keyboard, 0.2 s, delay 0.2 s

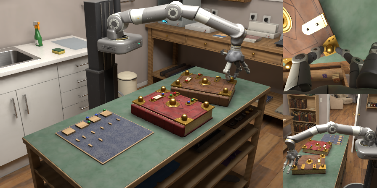R 567 652 1687, 0 100 0, 81 0 59, 36, tips 0 -30 176, 30 125 157, 0 28 178, -30 124 157. Base. Camera 1616, 0 42 91, 100 0 0

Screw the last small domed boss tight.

> a1 f1 q19
